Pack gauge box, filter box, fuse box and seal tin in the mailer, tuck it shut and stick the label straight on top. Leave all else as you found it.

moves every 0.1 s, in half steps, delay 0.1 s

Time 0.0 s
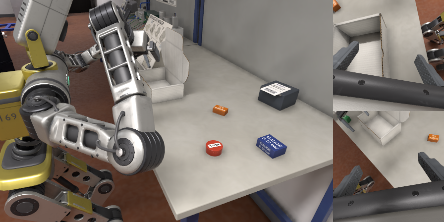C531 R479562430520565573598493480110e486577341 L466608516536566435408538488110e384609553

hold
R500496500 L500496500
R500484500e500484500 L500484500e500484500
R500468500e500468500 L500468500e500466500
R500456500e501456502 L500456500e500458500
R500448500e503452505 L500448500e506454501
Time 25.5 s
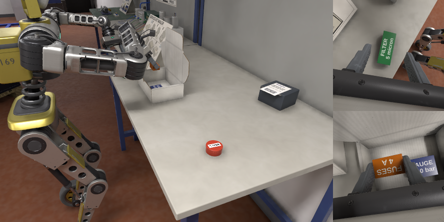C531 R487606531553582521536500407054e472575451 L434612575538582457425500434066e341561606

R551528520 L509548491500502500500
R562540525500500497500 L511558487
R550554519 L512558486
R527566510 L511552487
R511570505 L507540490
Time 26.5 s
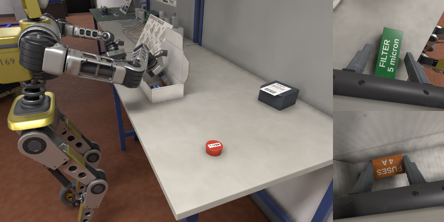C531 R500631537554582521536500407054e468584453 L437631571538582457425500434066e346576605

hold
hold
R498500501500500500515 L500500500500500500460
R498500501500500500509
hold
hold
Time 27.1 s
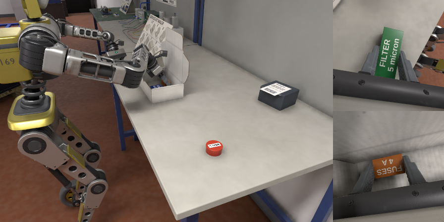C531 R500631537554582521536500407054e468585453 L437631571538582457425500434035e346576605

hold
hold
hold
hold
R502488499 L500488500
R502466499 L500468500
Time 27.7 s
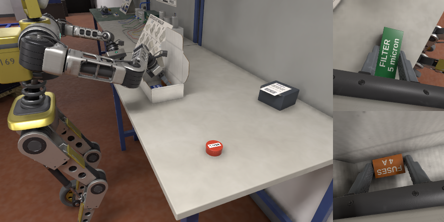C531 R500631537554582521536500407063e468585453 L437631571538582457425500434035e346576605

R490442497 L503444498498498501500
R474424491 L507422493498494504500
R460418482 L518414480496484508500
R452418473 L533420464493468515500e551524503
R463436458498506501500 L546434450491458519500
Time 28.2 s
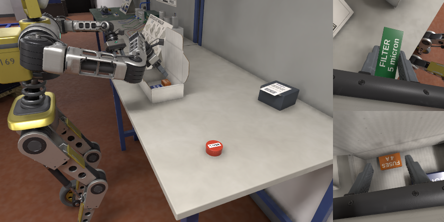C531 R495615535554581521536500407063e470578451 L439614569538582458429497430035e348573606

R491464435498512501500 L548442446494452519500
R518484411500516500500 L547454445499450516500
R534496392500518500500 L546464443505450511500
R541500385500520503500 L548478446509450509500
R542502382500522503500 L555492449510448503500
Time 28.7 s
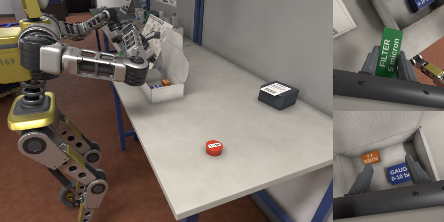C531 R495605514556581515526500403063e474576436 L452599555541587473468487406035e374582604

R542504382498522501500 L562502449512448496500
R542502382500522500500 L569512451511450492500
R543500384500522500500 L572518454511452487500
R541502385498522501500 L575524457511454485500e582490442
R540500383498522501500 L563522465510460486500e566470455
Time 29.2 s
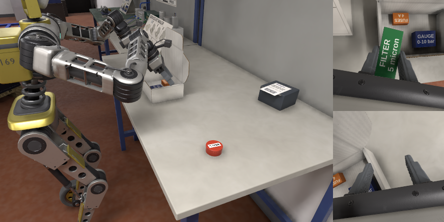C531 R507605482557582504505501400063e471576409 L470601541550587504515497401035e403585590

R542502382500522500500 L545516478505472489500e544470472
R540502383499522498500 L525512490503486493500e521480488
R540500383497522500500 L508506497
R540500383500522500500
R540500383500522500500 L500500500
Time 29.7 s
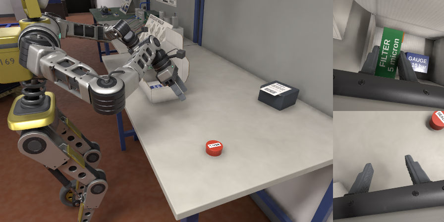C531 R518606449557582491484500401063e461572388 L480604535554582521536500407035e414579583

R540500383500522500500
R541502385500522500500
R538504395500520500500
R532512411500516500500
R527524437500510500500
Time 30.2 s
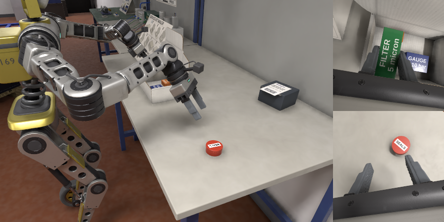C531 R530606418553582480464500407063e452568376 L481604535554582521536500407035e414579583

R520536466499506498500
R512534489
R504516499
R500502500
hold
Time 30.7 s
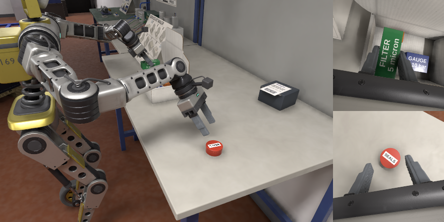C531 R535613409552582477459500409063e450569375 L481605535554582521536500407035e414579583

hold
R506514498500500500523e504496502 L502518499500498500500
R511528495 L502540499
R515544494 L502562499
R517558493 L501576502
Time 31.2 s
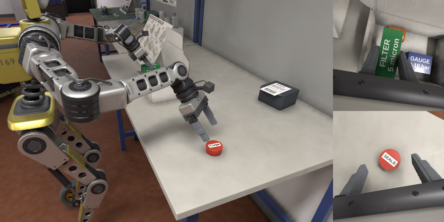C531 R536617408553582477459500409086e451569375 L481610535554582521537500407035e414582582

R519560492 L500578500
R517552493 L500570500
R511538495 L499552498
R506526498 L497532500
R503514498 L500514500
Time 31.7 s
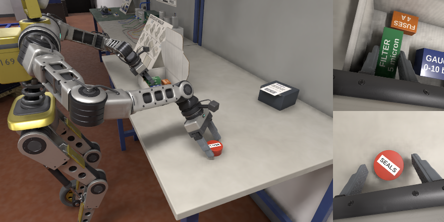C531 R540631406552582477459500409086e453574378 L481629535554582521537500407035e410590582

L500504500
hold
hold
R500500500500500500460 L500498500500500503514
L500498500500500503509
L500500500500500500500
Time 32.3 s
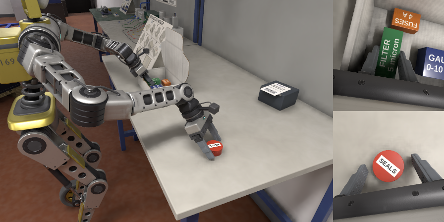C531 R541632406553582477460500409086e453574379 L481630535553582521537500407037e409591582

hold
R500496500 L500498500
R500476500 L500480500
R500452503 L500456500
R497432510500498500500 L500432500
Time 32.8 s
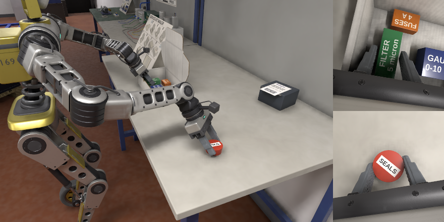C531 R541630406552582477460500409054e453574378 L481628535553582521537500407044e410590582

R491426526500494500500 L501414502
R478440559500486500500 L498402501499506498500
R469458591497480500500 L494398502499514496500
R461468608497476500500 L486408508498528494500
R459472612499476498500 L479422512499542491500
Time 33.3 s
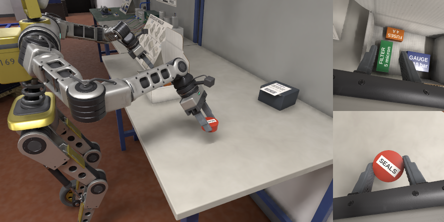C531 R536614418555582481469499405054e454571378 L480604535555581518532499405044e413580584

R457474612502478499500e526500530 L480428517500550493500
R455476613500478500500 L485432523504552499500
R452480612500478500500 L496436532512550506500
R452482612500480500500 L503442539517546510500
R451482611500480500500 L506448540521542512500
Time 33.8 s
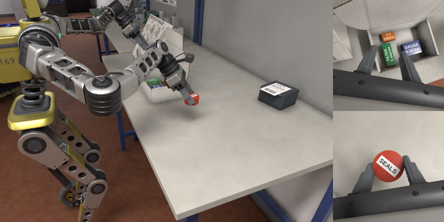C531 R523607450558581494490499400054e461572388 L476584541559580494487502401044e402570596

R449486612500480500500 L510454542525540514500
R449492612501478502500e534504572 L517458544527542518500
R451496614501476502500 L522462545528544522500
R449500615501476502500 L527474542525544524500
R448504613501476502500 L531488537522542524500
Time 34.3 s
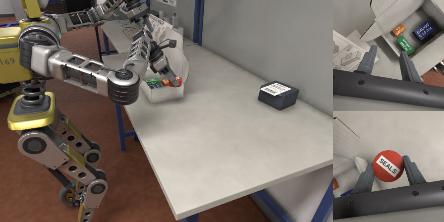C531 R509603481558581506511499401054e471574407 L479571553542590492447518417044e406558594

R449508612501474502500 L535502529517542524500e539462462
R453510607501472502500 L542512524514542527500e542456453
R463508583501478502500 L545522519510542527500e552462439
R475506555501486502500 L545528515507538527500
R488502528 L537526511505530521500
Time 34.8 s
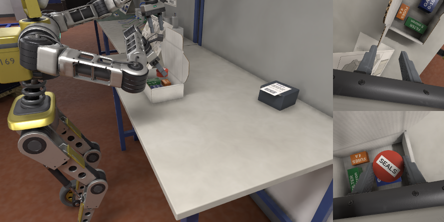C531 R495606509554582519534500406054e474576429 L490572561514599493415509448044e418547582

R497500510500498500500 L525520507505520514500
L512512504505510507500
L506504501501504502500
hold
L500500500
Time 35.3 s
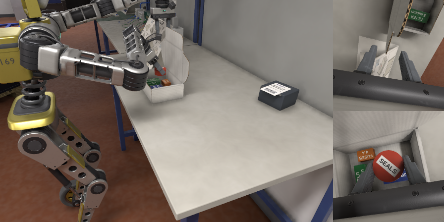C531 R494606513553582521536500407054e474577432 L496576563501600495407499464044e427544569

hold
R502500499
R511508502
R526516509
R540530516
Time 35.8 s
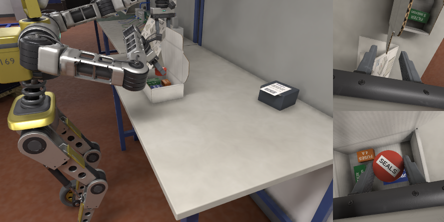C531 R495606513553582521536500407054e474577432 L496576563501600495407499464044e427544569

R551544520
R540558516
R522568507
R508568501
R501564502502500499500
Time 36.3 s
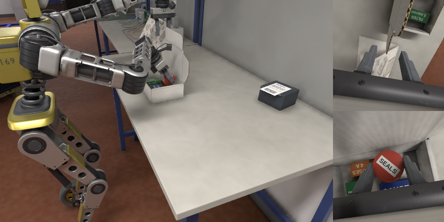C531 R505620517553582520536500407054e472582434 L496576563501600495407499464044e427544569

R498548501
R500530500
R500514500
hold
hold
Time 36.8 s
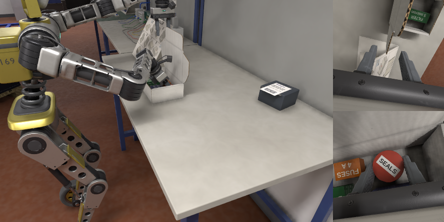C531 R505631517553582521536500407054e470587434 L496576563501600495407499464044e427544569

hold
R500500500500500500515
R500500500500500500510
hold
hold
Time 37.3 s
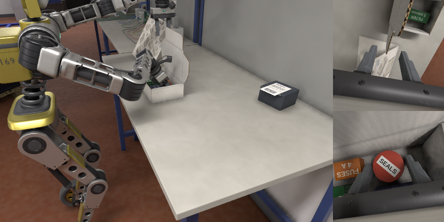C531 R505631517553582521536500407064e470587434 L496576563501600495407499464044e427544569

R500490500
R500470500
R493446497
R481424491
R470414485500498500500
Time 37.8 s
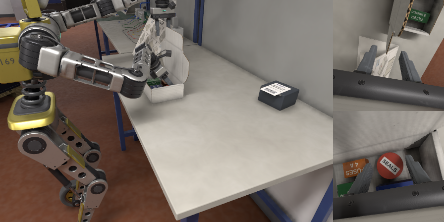C531 R504623517553582521536500407064e471584434 L496576563501600495407499464044e427544569

R459414477499496498500e513458484
R465426464497488500500
R486448446494474499500
R507468427490462497500
R519476416489452495500
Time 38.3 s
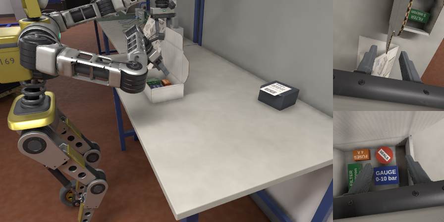C531 R497603506551582527550497413064e474575424 L496576563501600495407499464044e427544569

R521476416489448498500
R526472423487448499500
R531468436488446501500
R537464449487446502500
R542460463485448503500
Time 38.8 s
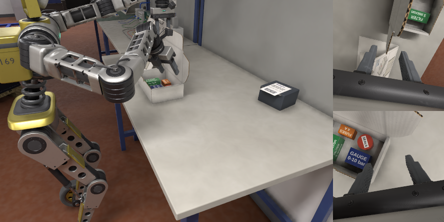C531 R505595486536585540585488448064e468568397 L496576562501600495407499464044e427544569

R546454475485448506500
R548452488484448509500
R549452497481448508500
R546456509479450508500
R538460519473452507500
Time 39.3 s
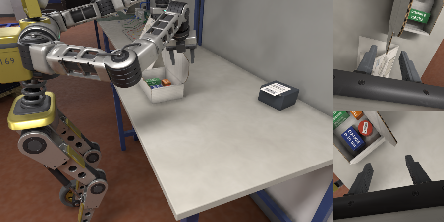C531 R518583481510592537600491497064e472560405 L496576562501600495407499464044e426544569

R527468535469456505500
R513480552464462501500
R500490556464470498500
R494496546473480497500
R495502528483490497500
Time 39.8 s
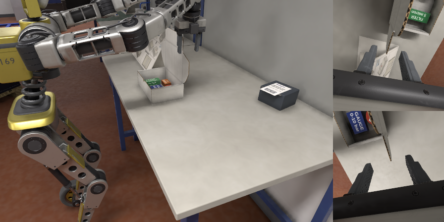C531 R522576493497599510594500534064e475546438 L496576563501600495407499464044e427544569

R498502511
hold
hold
R503518500500502497470 L499518498500500500490
R502536503 L498536497502500499500
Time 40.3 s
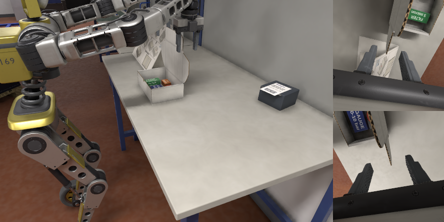C531 R521577496498600505593500537064e474544445 L496577562501600495407499464044e427544569

R502546503 L499546498
R500548503 L499546498
R498544501 L500544497
R500534500 L502536499
R501520502 L500520500
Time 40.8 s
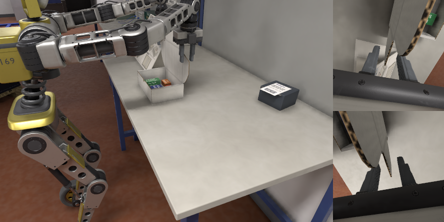C531 R521589496499600505593499536034e475551441 L495589562502600496407500464034e425551573

hold
hold
hold
R500500500500500500466 L502500499500500500466
hold
hold
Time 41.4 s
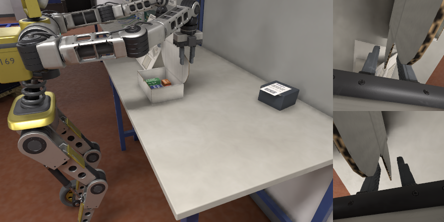C531 R521590496499600505593499536020e475552441 L495591562502600496407500464027e425552574

R500500500
R497500500500506500500 L497498500499494498500
R492498499500516500500 L493498497499484498500
R488498496502524499500 L491496494499474498500
R486500498502530496500 L490498493499468496500
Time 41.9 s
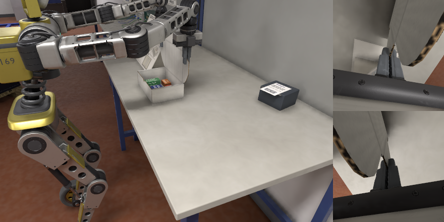C531 R521590496499600505595500531002e476552440 L495590561503600496409501458002e424553575

R486500498502534496500 L490500493499466496500
R484500499503536498500 L489500491499464496500
R486502500503536498500 L489500491499464496500
R486502500502536496500 L487500489499464496500
R486502500504536495500 L489500488498464494500
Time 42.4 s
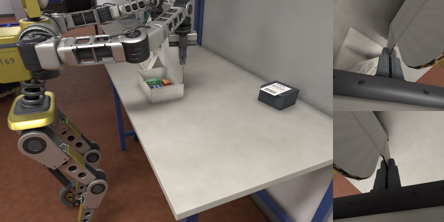C531 R517590495504600507600496499002e476554433 L492590560508600498427505431002e421555580

R486502500505536497500 L489500488498464494500
R484502502505536497500 L491500487497464495500
R485502503505536497500 L492500489497464495500
R485502503505536497500 L491502487498466494500
R486504505505534497500 L491502487497466492500
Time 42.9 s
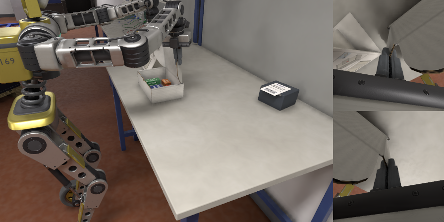C531 R513591495511599508593493465002e476556428 L489591557513599501455507411002e418556584

R486504505505534497500 L492502486497464492500
R486504505505536497500 L495502486495464493500
R486504505508536497500 L495502486495466493500
R487504506508534497500 L495502486497466492500
R487504506507534495500 L495502486496466491500
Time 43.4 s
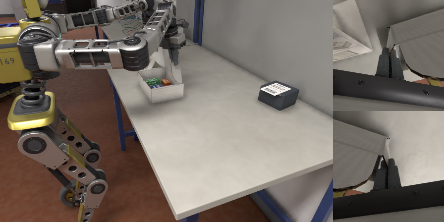C531 R509592496517598509576493435002e476557426 L487592554519598505488507401002e416558585

R487504506508534494500 L495502486496466491500
R487506506510534493500 L494504485496466488500
R487506506510534493500 L494506485496468488500
R486508505511532492500 L492506486497470485500
R482510503514528488500 L491508484496472481500
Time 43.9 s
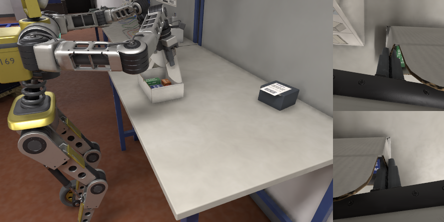C531 R505593498526596511550496414002e476559424 L485593550527596510522504402002e415560587

R480514499514524482500 L487512485500476476500
R479518498515518477500 L484516487505482472500
R479522495515510472500 L482522488507490468500
R478526493514504468500 L479524491511496467500
R480528492511502467500 L479526491511500467500
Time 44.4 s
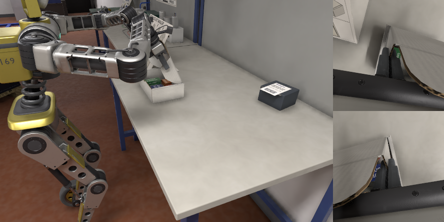C531 R500597497546587518533502405002e475564417 L481597547546587518541498409002e410565590

R480528492511500467500 L480528492512500469500
R483530493511500467500 L483530493512500469500
R485532493508498467500 L483530493515502470500
R487530495508496470500 L487528495515504472500
R489524495506498474500e497506495 L489522495511504477500e496510501
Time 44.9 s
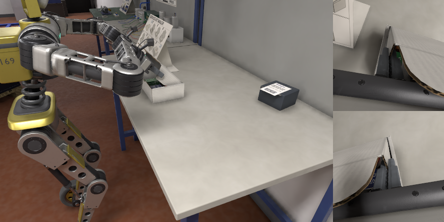C531 R495604495571565527534503406002e472572410 L476604545571564529540497408002e405573593

R493516497503498483500e505482504 L493516497507502485500e503486500
Re505484504 L499506498504502495500e506484498
hold
hold
hold
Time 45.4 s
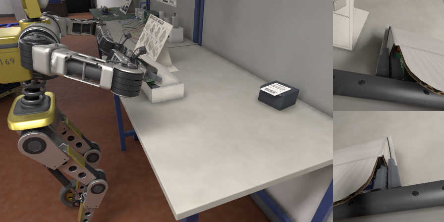C531 R493608495578554531536502407002e472571409 L474608544578554531538498407002e404573594

L500500500500500500530
hold
L500500500
hold
L493494497501500502500
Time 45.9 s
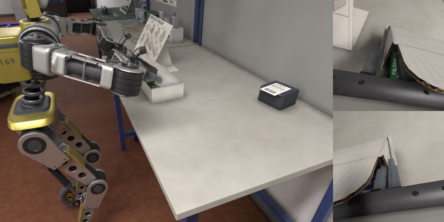C531 R493608495578554531536501407002e472571409 L474608544579554531538498407032e404573594

L477484492500500503500
L462474488498500504500
L454468486497500507500
L456470504499500508500
L467474536497500510500
